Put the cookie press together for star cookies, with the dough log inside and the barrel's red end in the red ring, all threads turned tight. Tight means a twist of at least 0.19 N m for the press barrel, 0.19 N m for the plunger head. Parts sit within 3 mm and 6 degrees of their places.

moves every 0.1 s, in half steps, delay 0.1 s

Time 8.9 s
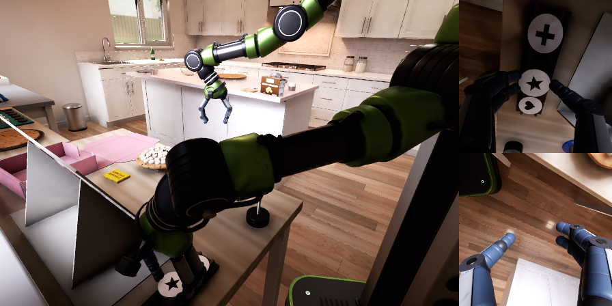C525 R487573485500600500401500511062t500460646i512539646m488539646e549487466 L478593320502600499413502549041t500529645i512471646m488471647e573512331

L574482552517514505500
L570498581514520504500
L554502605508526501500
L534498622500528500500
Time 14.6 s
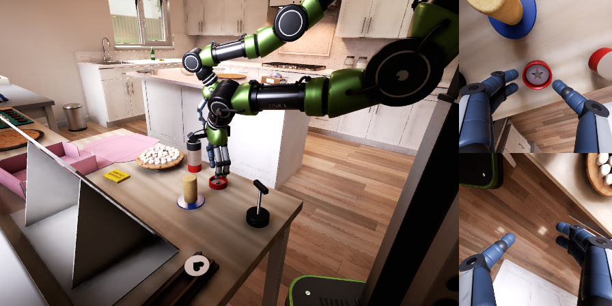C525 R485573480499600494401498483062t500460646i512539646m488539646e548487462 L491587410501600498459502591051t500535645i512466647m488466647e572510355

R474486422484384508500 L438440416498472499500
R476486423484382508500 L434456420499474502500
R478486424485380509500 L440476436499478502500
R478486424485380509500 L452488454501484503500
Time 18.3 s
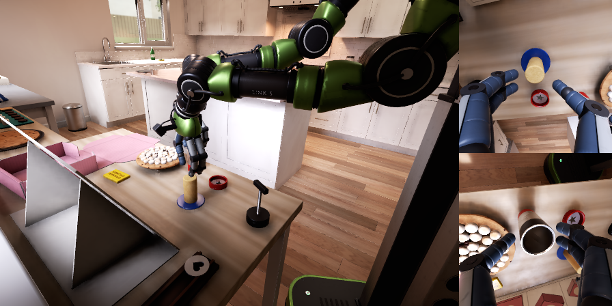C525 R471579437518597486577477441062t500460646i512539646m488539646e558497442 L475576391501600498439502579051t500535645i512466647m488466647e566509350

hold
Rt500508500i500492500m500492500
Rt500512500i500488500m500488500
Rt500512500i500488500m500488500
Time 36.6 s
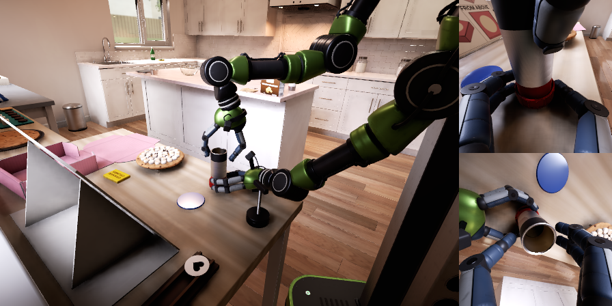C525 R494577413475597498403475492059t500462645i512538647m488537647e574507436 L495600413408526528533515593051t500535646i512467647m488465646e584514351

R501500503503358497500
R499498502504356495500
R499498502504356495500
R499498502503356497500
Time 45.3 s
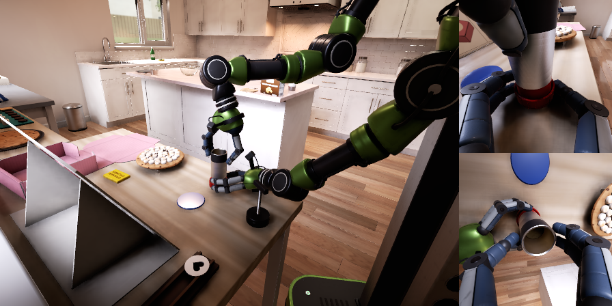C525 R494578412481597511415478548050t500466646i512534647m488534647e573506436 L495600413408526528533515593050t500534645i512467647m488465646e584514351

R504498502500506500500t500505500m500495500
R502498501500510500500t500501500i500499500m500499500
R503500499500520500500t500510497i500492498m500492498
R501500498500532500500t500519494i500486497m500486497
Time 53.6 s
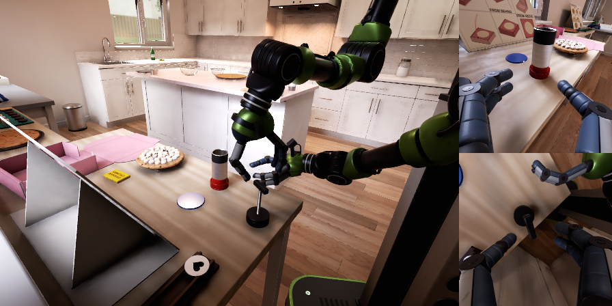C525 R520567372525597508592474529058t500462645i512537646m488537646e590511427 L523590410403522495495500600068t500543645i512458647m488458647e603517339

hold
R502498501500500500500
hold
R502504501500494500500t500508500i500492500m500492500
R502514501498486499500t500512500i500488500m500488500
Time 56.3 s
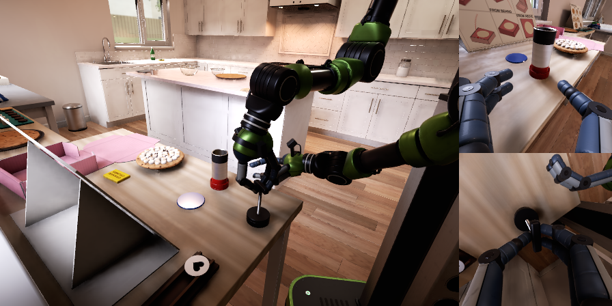C525 R520578372524597511587474542010t500487645i512514646m488514647e590511427 L523590410403522495495500600068t500543645i512458647m488458647e603517339

Rt500516493i500488495m500488495
hold
hold
R502478501
R496458500500502500500
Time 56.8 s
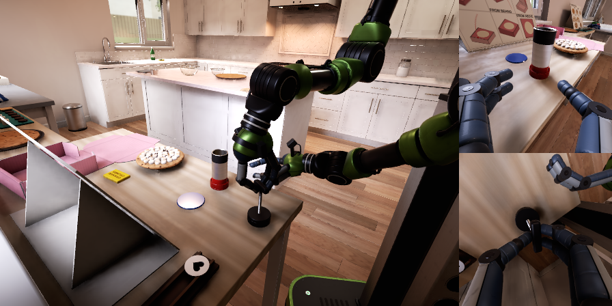C525 R520578372524597511587474542009t500488645i512514646m488514646e590511427 L523590410403522495495500600068t500543645i512458647m488458647e603517339

R466436503500510500500
R432428506500520500500
R401430509502530501500
R390440510502534501500
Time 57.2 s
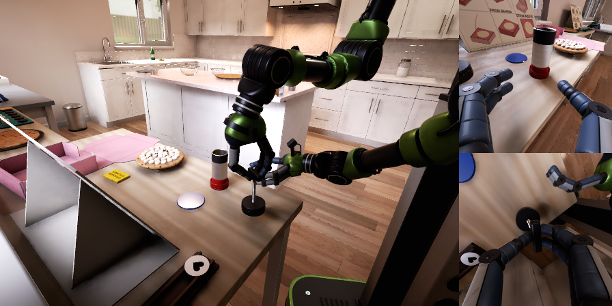C525 R513568372524597509590474536009t500488645i512514646m488514646e587510426 L523590410403522495495500600068t500543645i512458647m488458647e603517339

R403454509502530501500
R427466509502522501500
R460480507
hold
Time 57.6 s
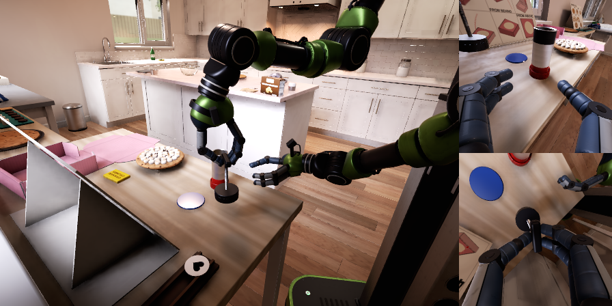C525 R497561374526596506594474521009t500488645i512514646m488514646e574503421 L523590410403522495495500600068t500543645i512458647m488458647e603517339

R499496502499502502500
R502498501
hold
hold
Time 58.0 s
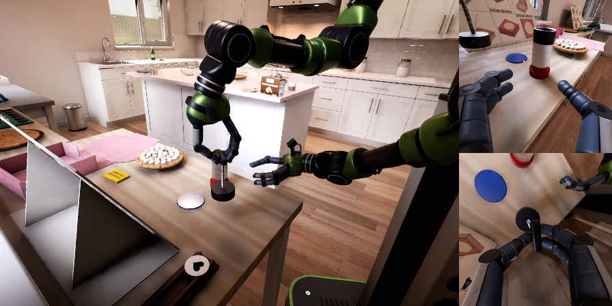C525 R496560374525597506595474520009t500488645i512514646m488514646e572502420 L523590410403522495495500600068t500543645i512458647m488458647e603517339

hold
B499499499
B492494489
B480486473
B467478457
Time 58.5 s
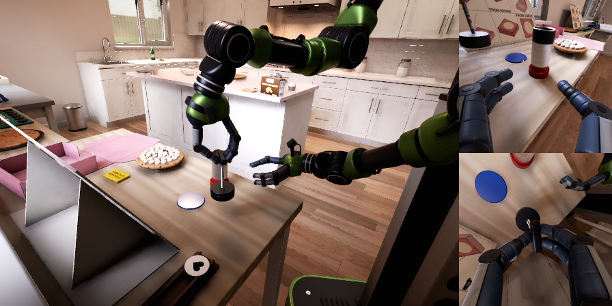C525 R496560375525597506595474519009t500488645i512514646m488514646e574502421 L523590411403522496496500600068t500543645i512458647m488458647e603517340

B460473450
B461474452
B471480463
B486490481
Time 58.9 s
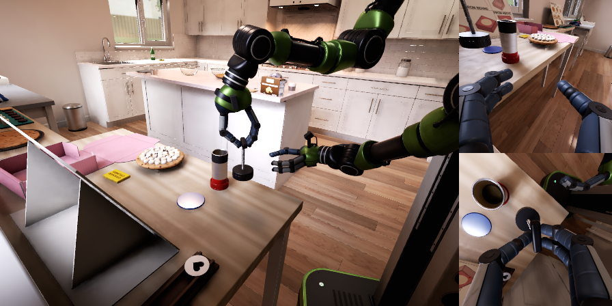C525 R513560401525597502596475506009t500488645i512514646m488514646e595503436 L544590434403522508509500600068t500543645i512458647m488458647e612517351

hold
hold
hold
Rt500514494m500487495
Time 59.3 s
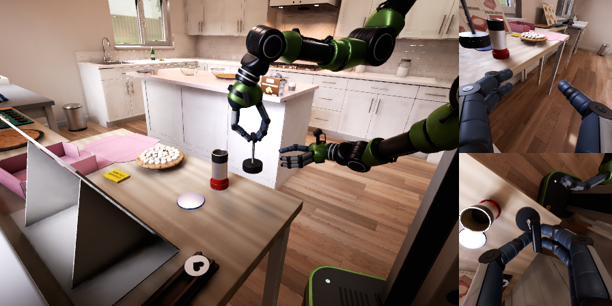C525 R516560406526597501597474503009t500488645i512514646m488514646e598501439 L549590438403522511512500599068t500543645i512458647m488458647e615517354

hold
hold
hold
hold
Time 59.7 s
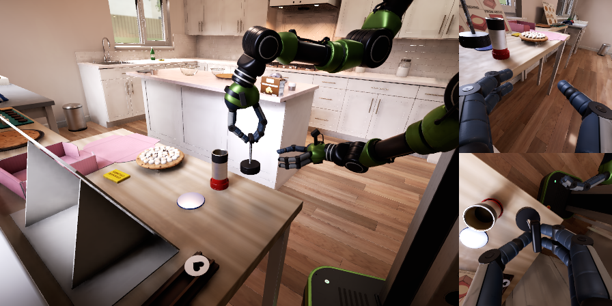C525 R516560407526597501597474503009t500487645i512514646m488513646e599502439 L549590438403522512512500599068t500543645i512458647m488458647e615517354

hold
hold
hold
hold
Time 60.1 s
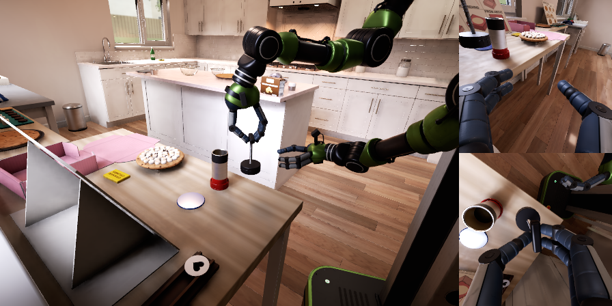C525 R516560406526597501597474503009t500487645i512514646m488513646e599502439 L548590438403522512512500599068t500543645i512458647m488458647e615517354

R500480504 L488496493500496500500
R490462504499500497500 L464494483500490500500
R472436506 L427490463499482502500
R458422508500500496500 L399486451499476502500
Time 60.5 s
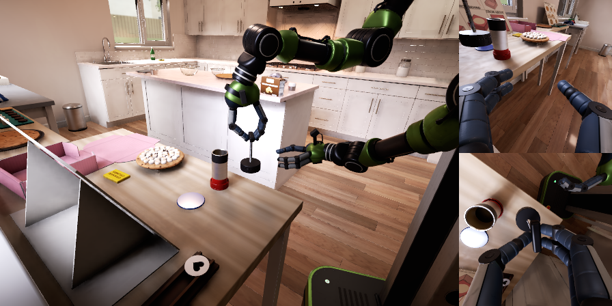C525 R515558407526597501597474503009t500487645i512514646m488513646e598501439 L546590437403522510510500600068t500543645i512458647m488458647e615517354

R444426514 L376484438500470500500
R436440519 L367480434500468500500
R432468524499500502500 L370480433500468500500
R430488527 L379480437500470500500
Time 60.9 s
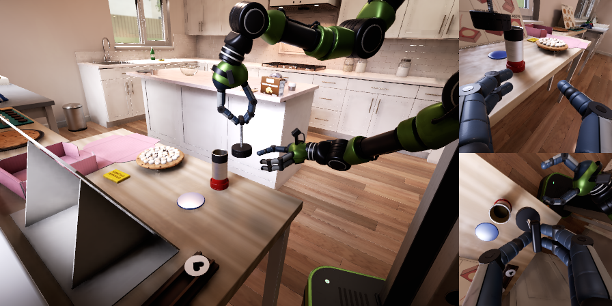C525 R507547408528596501596472503009t500487645i512514646m488513646e590495438 L527588427403522495495500600068t500543645i512458647m488458647e613517356

R440502525 L402482450500476500500
R450504522500502504500 L428486464500482500500
R470504514 L459492479
R486500507
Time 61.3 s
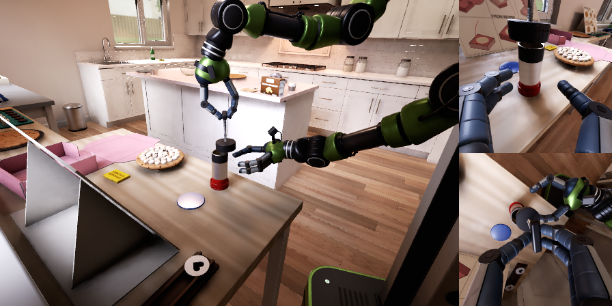C525 R496546412527596501596473503009t500487645i512514646m488513646e581487438 L509585418404522481480500598068t500543645i512458647m488458647e609517361

hold
hold
hold
hold
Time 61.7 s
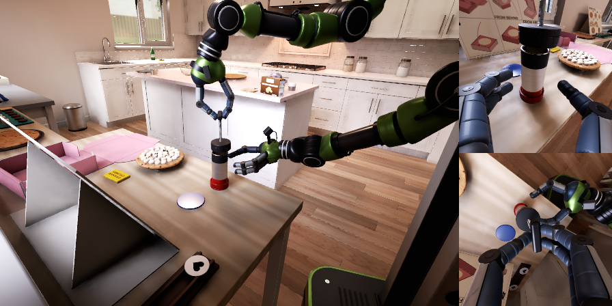C525 R494546413526597501597474503009t500487645i512514646m488513646e579486438 L507585416405522479478500598068t500543645i512458647m488458647e608516361

hold
hold
R502498501 L501498503
L503496503
hold
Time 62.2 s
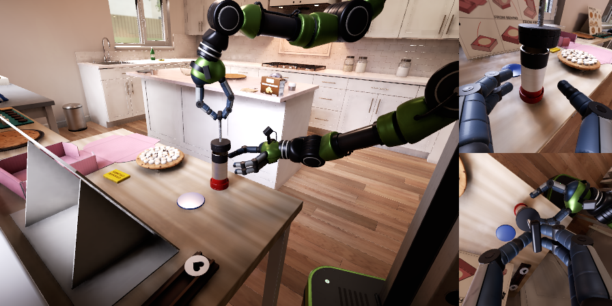C525 R493546413526597501597474502009t500487645i512514646m488513646e579486438 L507585416405522479478500598068t500543645i512458647m488458647e608516361

R504498502
hold
hold
R505502498498500504500 L490506494t500499500i500501500
R507504494499500508500 L477512488t500493499i500505499m500505499
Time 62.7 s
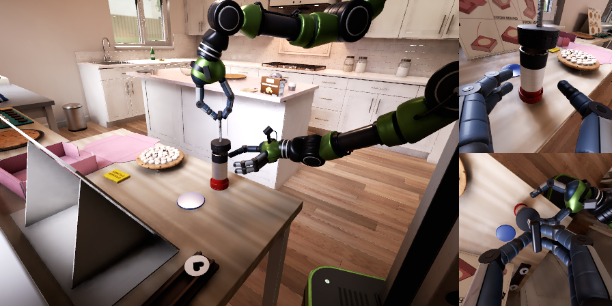C525 R493546413526597501597474503009t500487645i512514646m488513646e579486438 L507584417405522479478500598068t500543645i512458647m488458647e608516361

R508504492 L461518484t500497500i500503500m500503500
R506500496 L455522483t500494500i500505500m500505500
L453520487t500500501i500501500m500501500
L461516490m500501500
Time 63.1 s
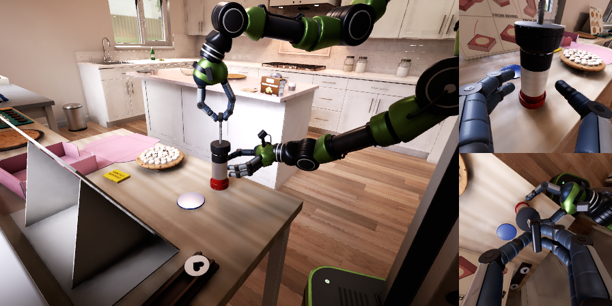C525 R494547412522597500597478503009t500487645i512514646m488513646e582489438 L501587414405522479478500598060t500539645i512462646m488461647e603516365

L474508494t500502500
L490504498
hold
hold
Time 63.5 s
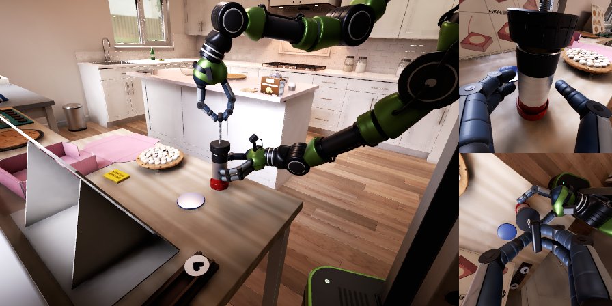C525 R494547412522597500597478503009t500487645i512514646m488513646e582489439 L496590413405522479478500598060t500539646i512462646m488462647e598514368

hold
hold
Lt500492500i500508500m500508500
Lt500488500i500512500m500512500
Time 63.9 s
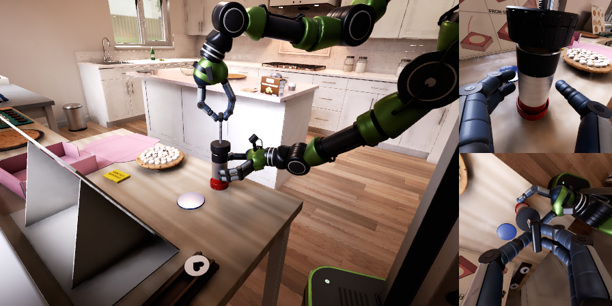C525 R494547412522597500597478503009t500487645i512514646m488513646e582489439 L496590413405522479478500598060t500539645i512462646m488462647e597514368

Lt500488500
Lt500495499i500503500m500504499
Lt500488496i500508498m500509497
Lt500480493i500514496m500515496
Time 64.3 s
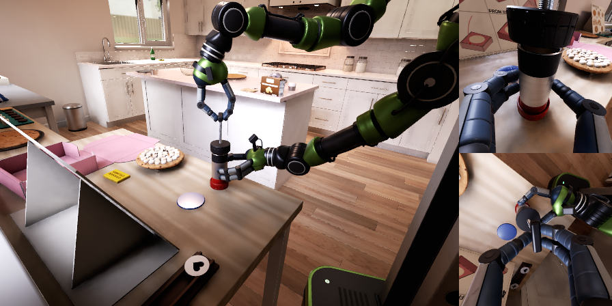C525 R494547412522597500597478503009t500487645i512514646m488513646e582489438 L496590413405522479478500598045t500532646i512470647m488469647e597514368

Lt500479493i500516496m500516496
Lt500478493i500518495m500519495
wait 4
L503496499
hold
hold
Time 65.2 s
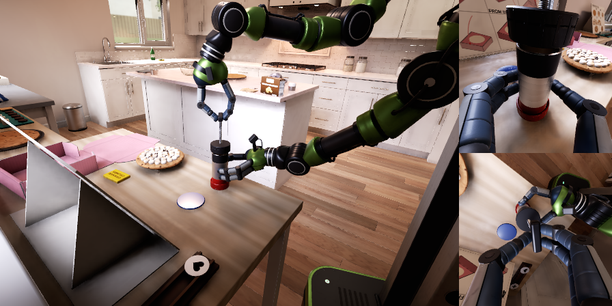C525 R494547412522597500597478503009t500487645i512514646m488513646e582489439 L496590413405522479478500598042t500530645i512470646m488470646e598514368

Rt500513495i500487495m500487494
hold
hold
R504506500501500503500
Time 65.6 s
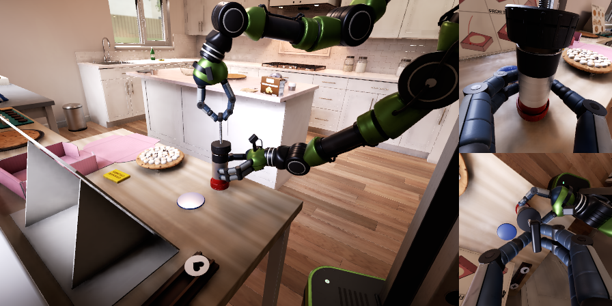C525 R494547412522597500597478503009t500487645i512513646m488513645e582489439 L496590413405522479478500598042t500530645i512470646m488470646e598514368

R504514500500500504500t500515494m500489496
R506522500
R504522500
R506520502
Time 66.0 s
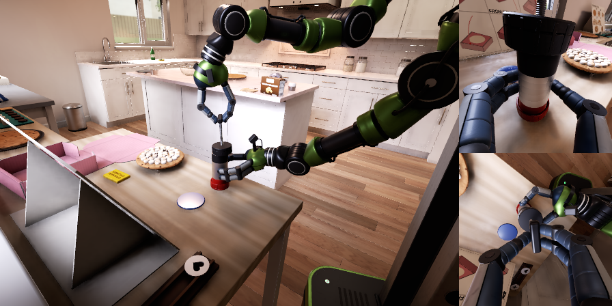C525 R494548412521598500598479503009t500487646i512513646m488513645e583490439 L496590413405522479478500598042t500530645i512470646m488470646e598514368

hold
Rt500513495m500487495
R506516502
hold
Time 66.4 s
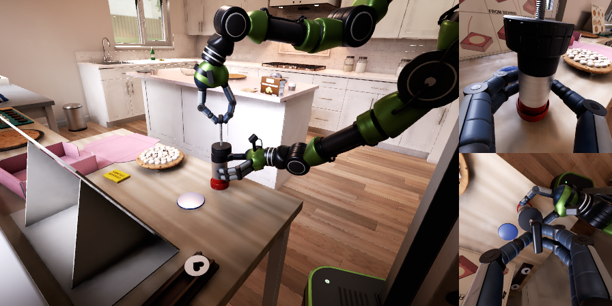C525 R494549412520598500598480503009t500489645i512514646m488514646e583489438 L496590413405522479478500598042t500530645i512470646m488470646e597514369

Rt500514493i500488496m500488496
R506510502
R506502502
R505494504
R506486502
R504482502
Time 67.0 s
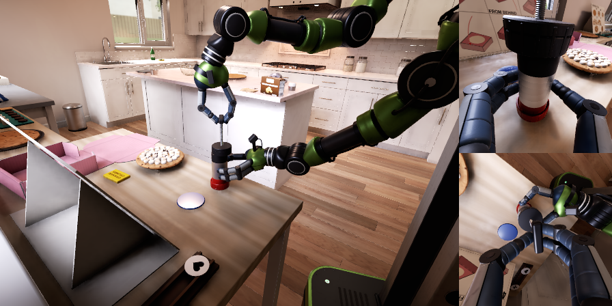C525 R494549412521598500598479503009t500490644i512515646m488515646e583490438 L496590413405522479478500598042t500530645i512470646m488470646e597514368

L504496500502500501500
hold
hold
hold
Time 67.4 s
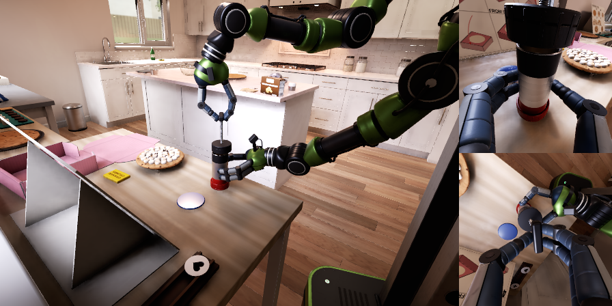C525 R494547412521598500598479503009t500489644i512515646m488515646e583490439 L496590413405522479478500598042t500530645i512470646m488470646e598514368

hold
R503502503501500503500
R503506503502500505500
R504512502
R504514500t500513495i500486495m500486495
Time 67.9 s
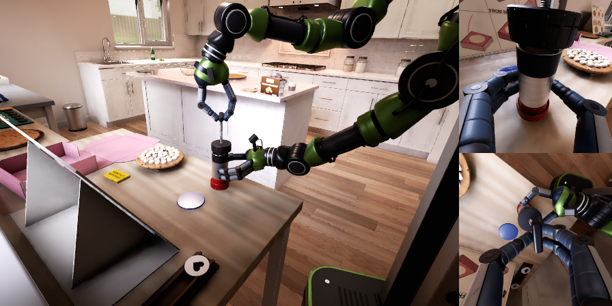C525 R494548412519598501598480502009t500489644i512515646m488515646e584490439 L496590413405522479478499598042t500530645i512470646m488470646e598514368

R504516500
R504516502
R504516502
hold
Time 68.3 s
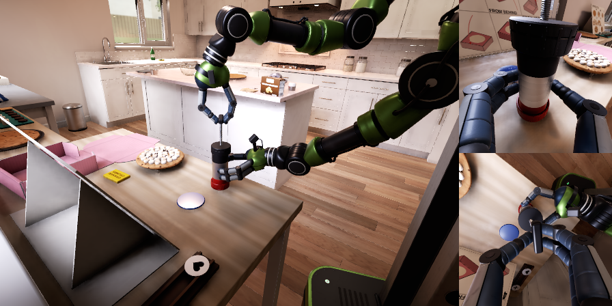C525 R494549412518598501598482502009t500489644i512515646m488515646e584491439 L496590413405522479478499598042t500530645i512470646m488470646e598514368

hold
hold
R506506502
R506496502
R506488502
